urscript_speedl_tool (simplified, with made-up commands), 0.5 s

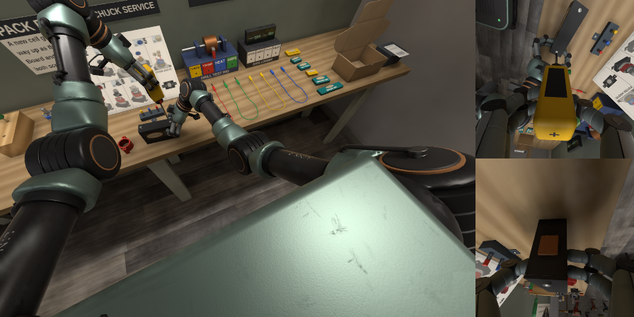R -293 594 487, -61 79 -5, 21 10 -97, 37, tips 0 -33 131, 12 22 129, -12 22 129. L -283 364 492, 28 93 24, -66 1 75, 36, tips 0 27 145, 12 -26 146, -12 -25 146. Base. Camera 649, 0 87 49, 100 0 0

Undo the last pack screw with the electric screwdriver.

right: speedl(in_tool([0.000, 0.000, 0.000, 0.00, 0.00, 0.00]), a=5)
right: rq_move(210)
right: set_thumb([0.000, 0.000, 0.000])
right: set_index([0.000, 0.000, 0.000])
right: set_middle([0.000, 0.000, 0.000])
left: speedl(in_tool([0.014, 0.000, 0.040, 0.00, 0.00, 0.00]), a=5)
left: rq_move(213)
left: set_thumb([0.000, 0.000, 0.000])
left: set_index([0.000, 0.000, 0.000])
left: set_middle([0.000, 0.000, 0.000])
set_base([0.000, 0.000, 0.000])
